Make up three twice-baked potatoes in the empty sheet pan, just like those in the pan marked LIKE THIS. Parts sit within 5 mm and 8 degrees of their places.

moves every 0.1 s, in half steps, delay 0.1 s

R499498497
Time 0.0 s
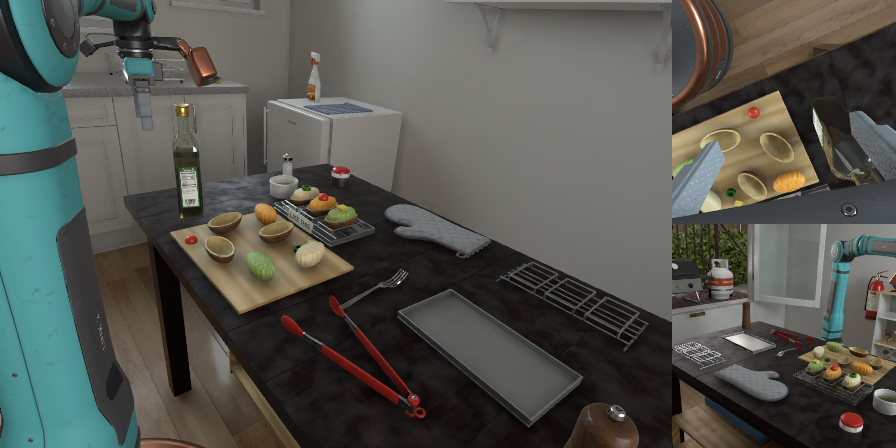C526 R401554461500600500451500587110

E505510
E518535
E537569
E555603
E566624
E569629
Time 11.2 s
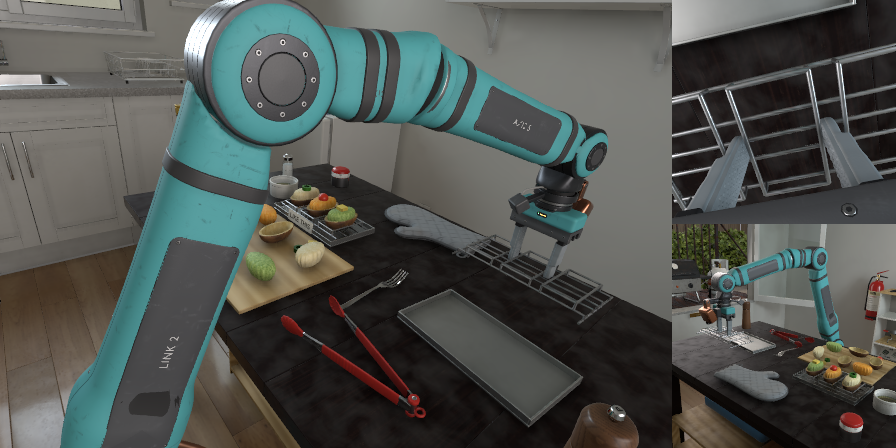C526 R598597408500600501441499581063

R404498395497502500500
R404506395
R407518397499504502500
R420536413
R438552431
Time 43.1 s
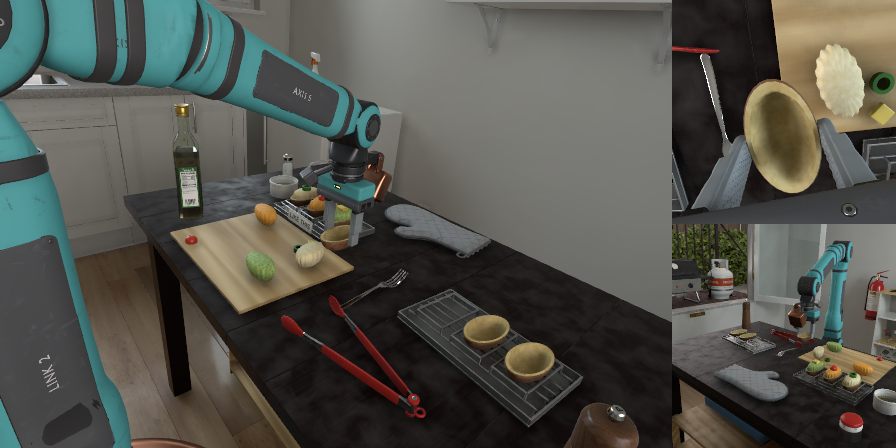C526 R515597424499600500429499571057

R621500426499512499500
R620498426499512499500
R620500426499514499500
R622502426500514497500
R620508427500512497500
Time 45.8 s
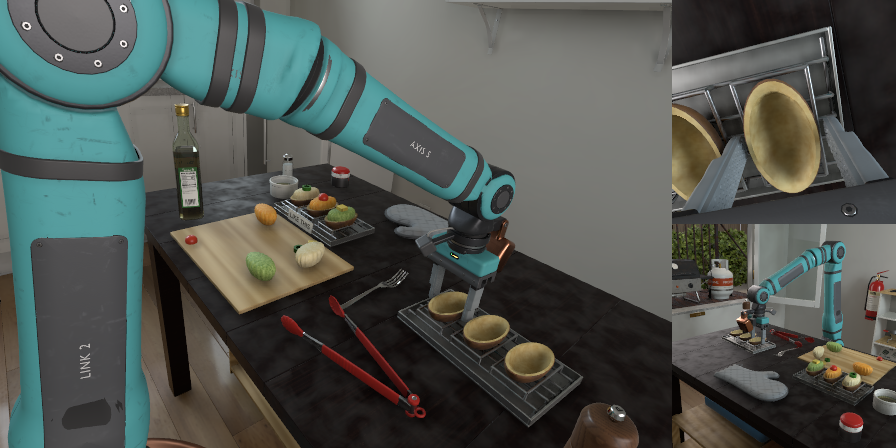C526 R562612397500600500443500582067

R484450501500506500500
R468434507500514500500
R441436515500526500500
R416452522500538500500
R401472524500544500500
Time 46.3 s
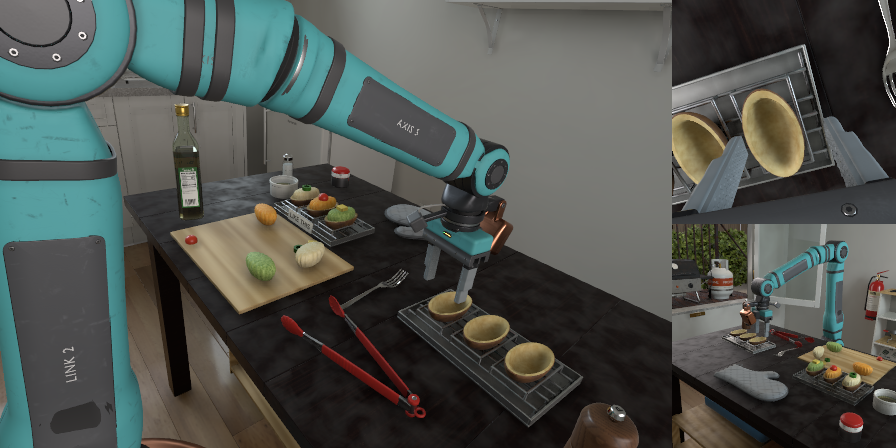C526 R554601399500600500453500588067

R396484526500546500497
R395492526500546500500
R395496526502546501500
R395498524502546501497
R397498525502546500500
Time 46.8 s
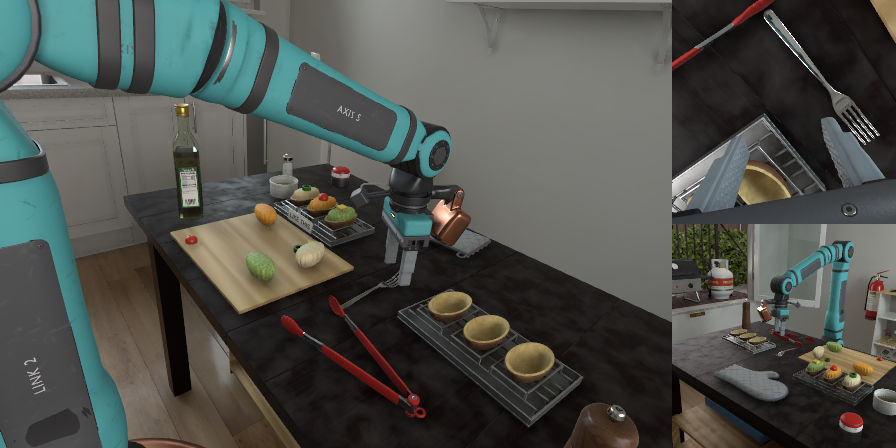C526 R532600404500600500486500599061

R395498526500546500500
R396498527500548502500
R396498526500548502500
R395498525500548502500
R396498525500546500500
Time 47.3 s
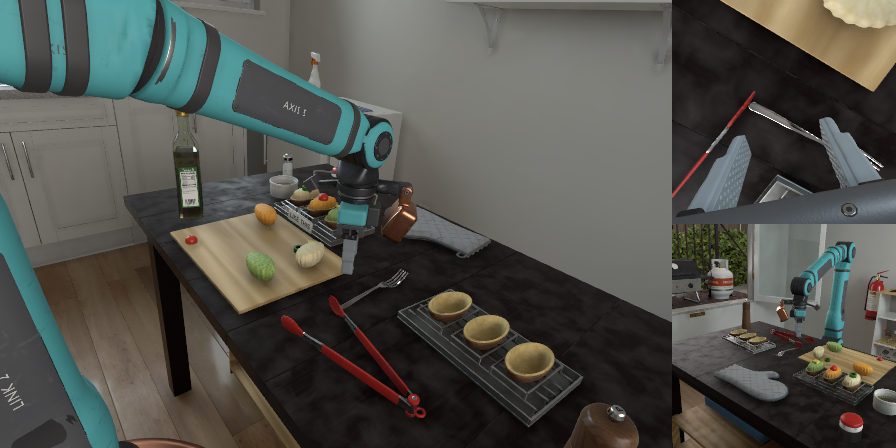C526 R510600410500600500521500598061

R395498527502546500500
R397498526502546501500
R396498525501546502500
R396500527501546502500
R396502526501546502500
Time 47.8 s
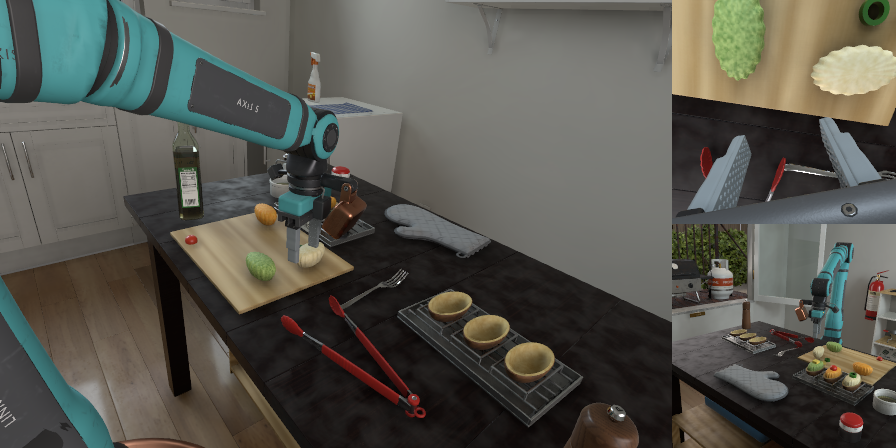C526 R488600416501600500553500585061

R404504524501542502500
R416506521501538502500
R437512515501528502500
R459514511500518500500
R479510504
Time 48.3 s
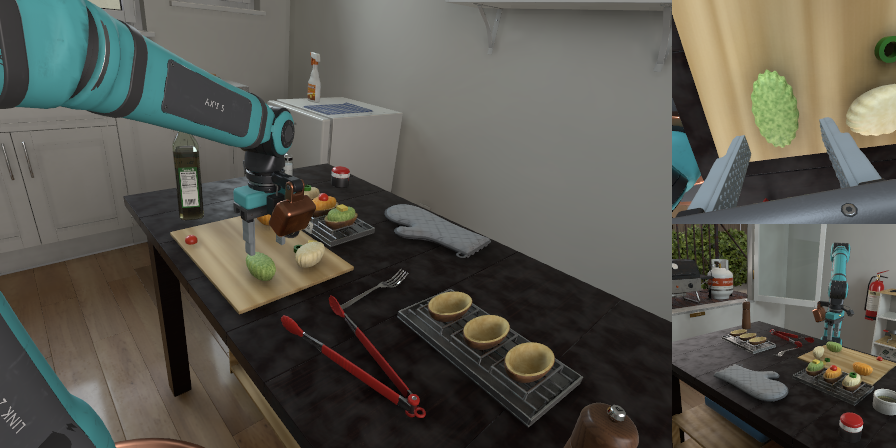C526 R471602420501600500573499569061

hold
hold
hold
R499512499
R499526499501500501497
R499538499
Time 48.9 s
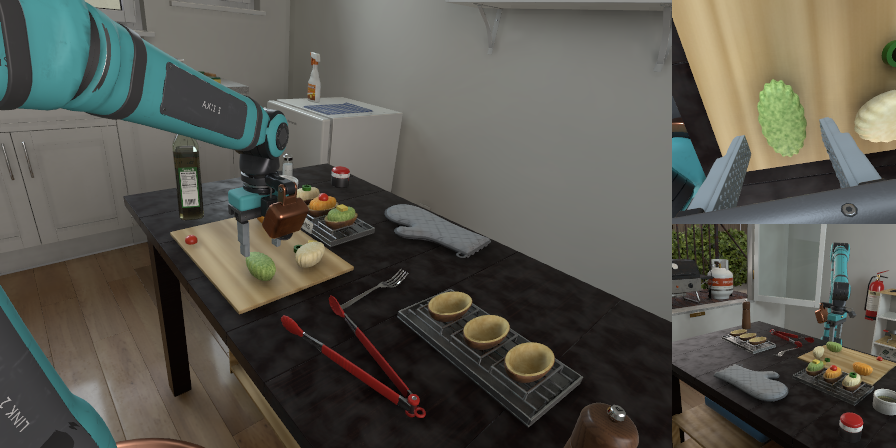C526 R470604420501600500573500568061

R499540499500502500497
R499534499
R499526499500500500497
R499514499
R500508497500500500497
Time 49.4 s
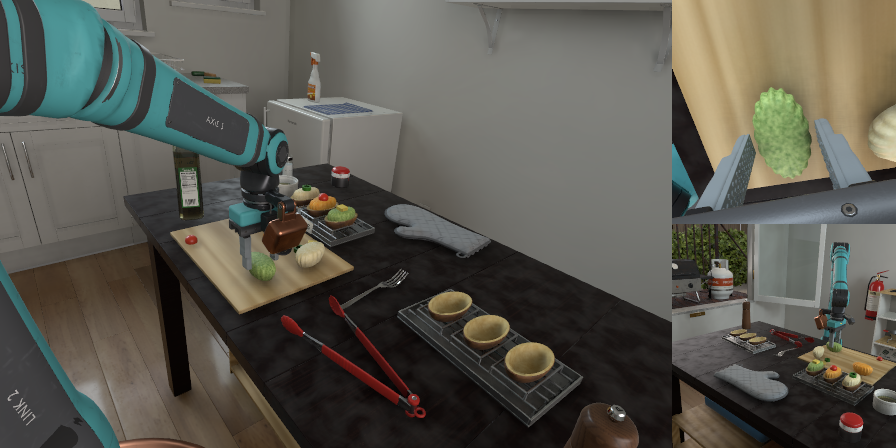C526 R470611421500600500574500567053

hold
hold
R499498499
R499498499500500500497
hold
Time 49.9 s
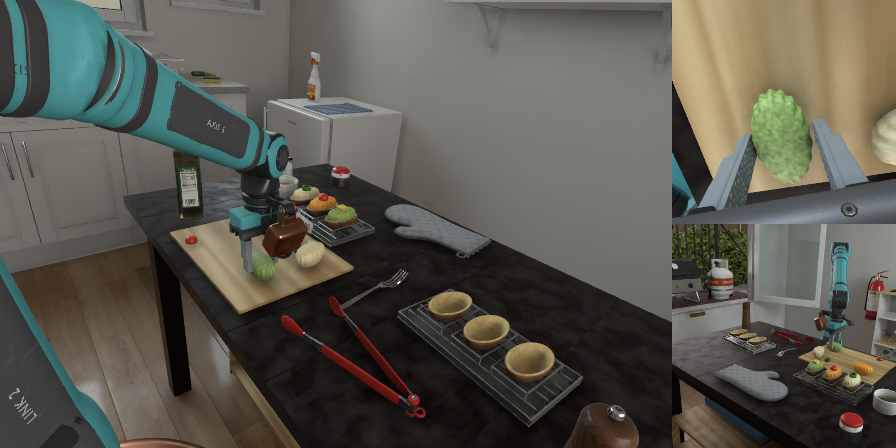C526 R470612420500600500574500567047

R499498499500500500497
hold
R499498499500500500497
hold
R499492499
R499482499500500500497
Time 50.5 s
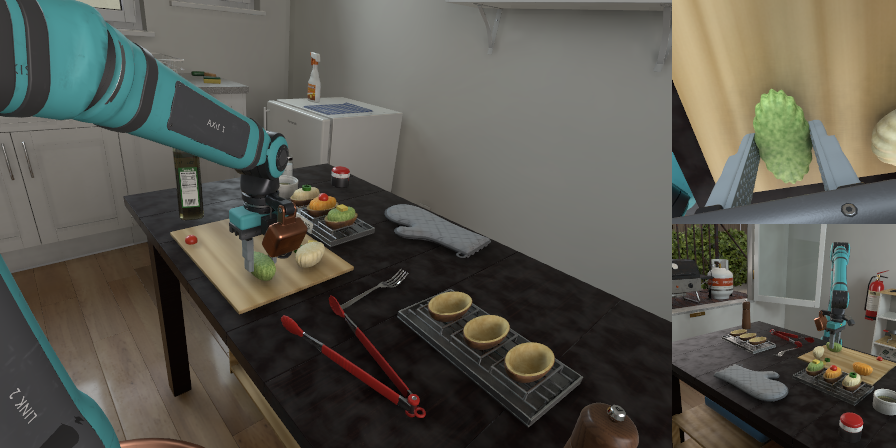C526 R470612420500600500574500567043

R503458497500498500500
R510432492500496500500
R532416483503488500497
R560418468501478501500
R588436454500468500500
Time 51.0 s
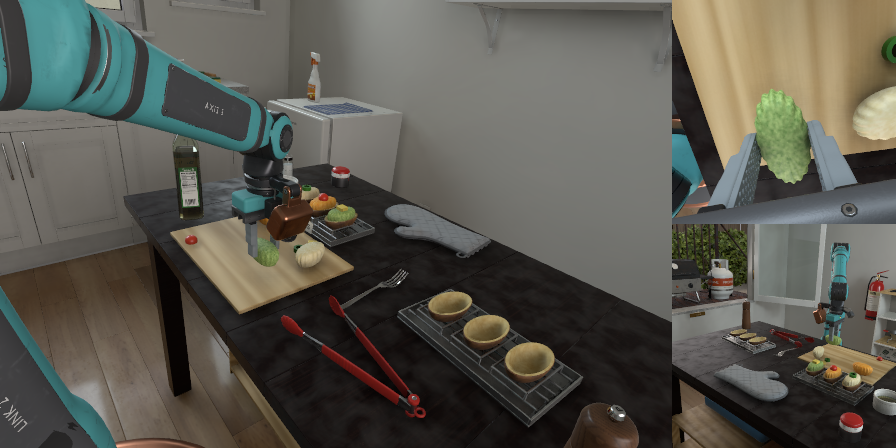C526 R475600418500600500570500572041

R608460445500462500500
R619478441499458498497
R622490438499456498500
R622496438499454498500
R623498436501454497500
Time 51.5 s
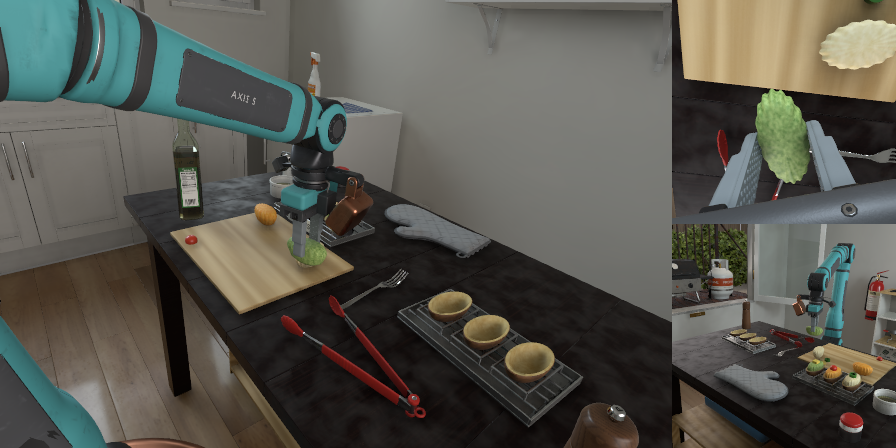C526 R499594406499600500545501589039

R625498437501456497500
R623500437499456498500
R624500438499456498500
R624500437499456498497
R624498438500456498500
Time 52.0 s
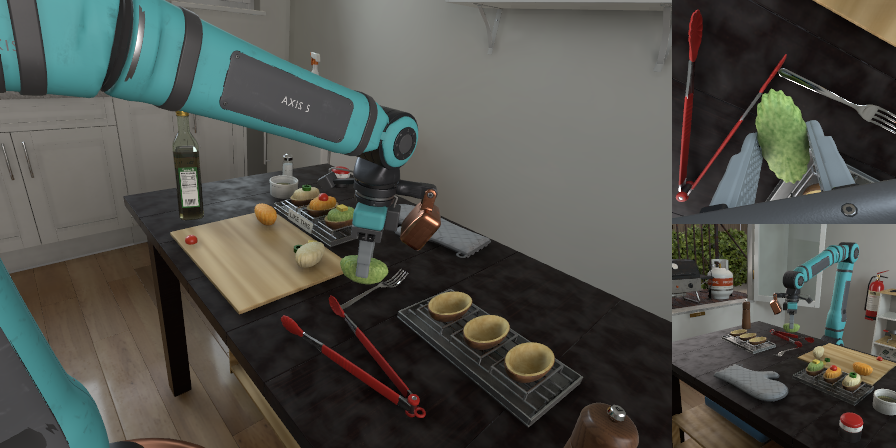C526 R525594394499600501514500599039

R622500436500456498500
R624500438498454498500
R623500437498454498500
R624498437498454498500
R623498437500456498500
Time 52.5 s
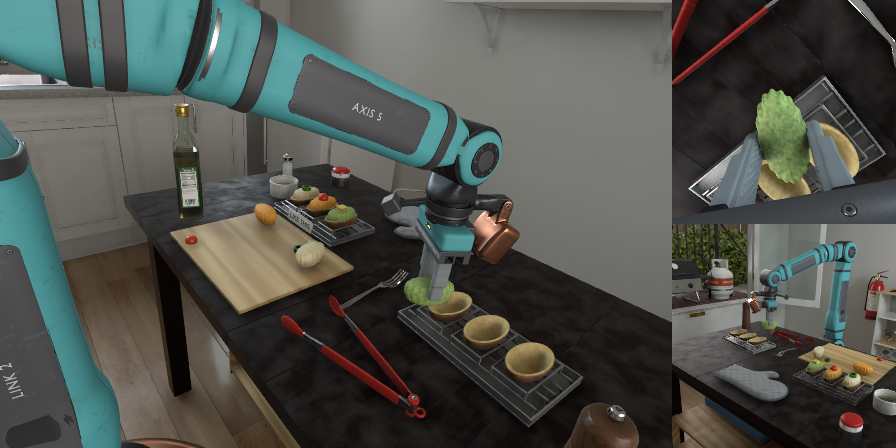C526 R551594380499600500481500598038

R622500438500456500500
R622502439500456500500
R618504442498458499500
R607508444499460497500
R585510457499468497500
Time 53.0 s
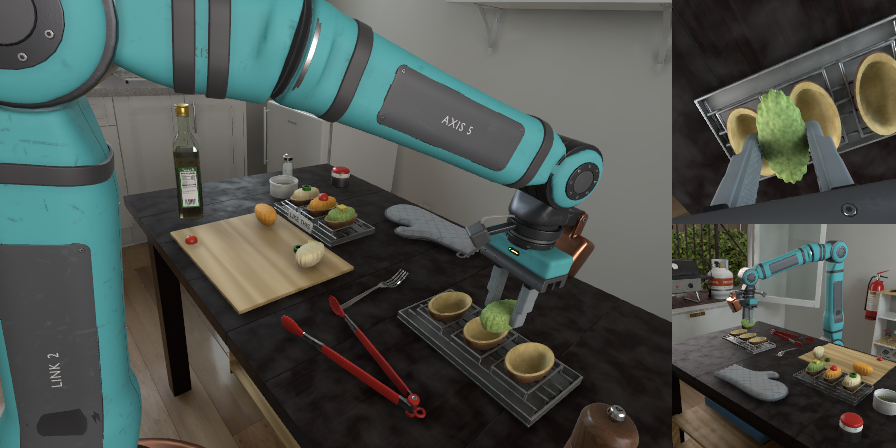C526 R577595368499600500451500587038

R558514470501478498500
R531512484500488500500
R513508492
hold
hold
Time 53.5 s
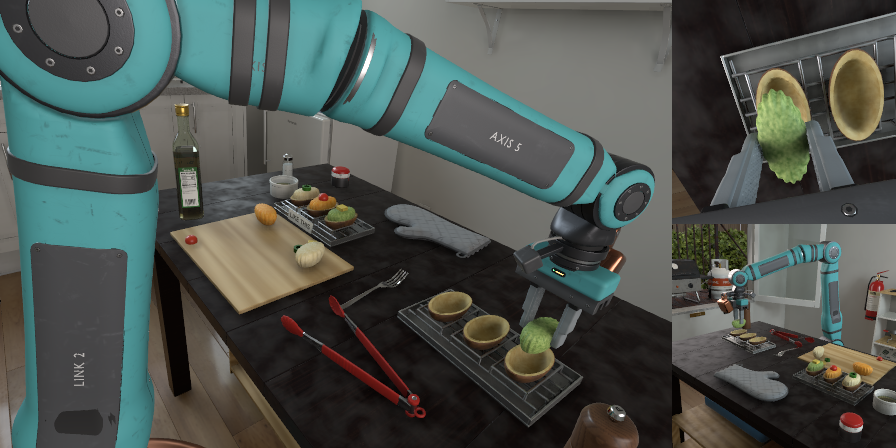C526 R585598364499600500442499582038

hold
hold
hold
R496496502
hold
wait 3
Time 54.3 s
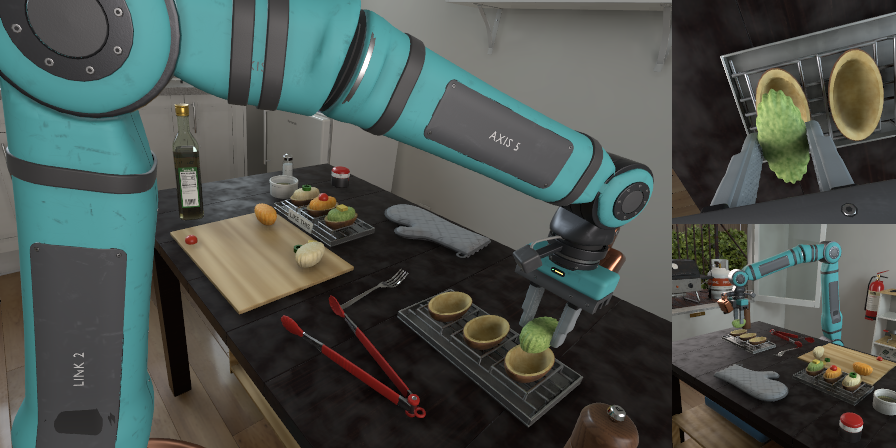C526 R585597364499600500443500582038

R499514502
R499530502
R499546502
R497550500
R498542499
R498532499
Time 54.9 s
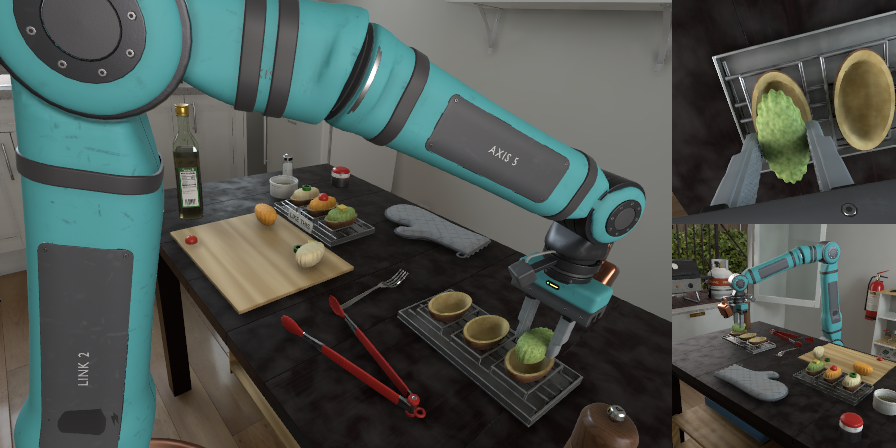C526 R585605364499600500443500582038

R498518499
R497508500498500499517
hold
R497498500
hold
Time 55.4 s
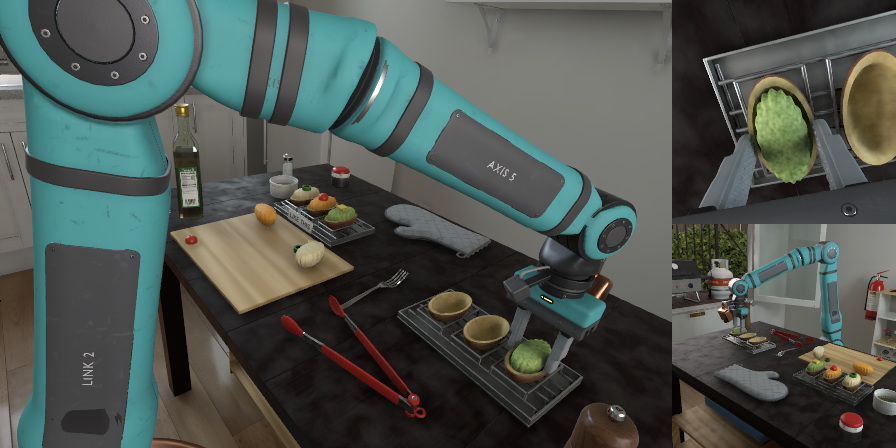C526 R585609364500600499442500582055

R498496499
R498486499
R496472502
R485452514501506498500
R467440530501512498500
R441446557500522500500
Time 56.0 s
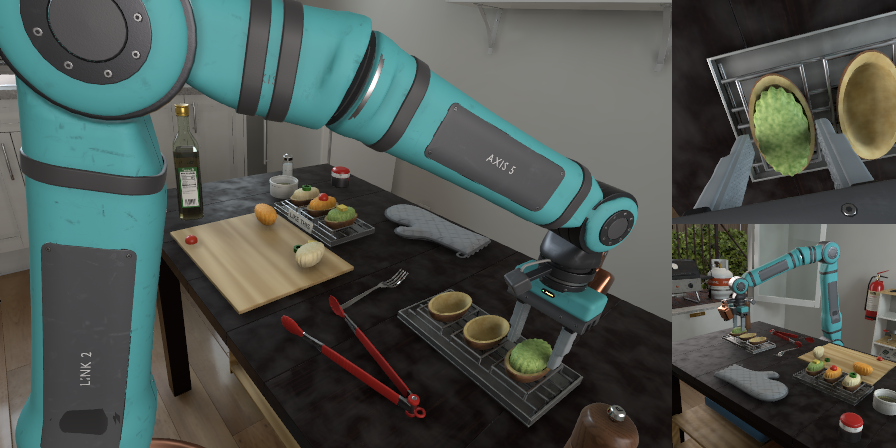C526 R584604365500600500444500583055

R418460577500528500500
R404480591500534500500
R398490597502534501505
R397494596502536501500
R397498597502536501500
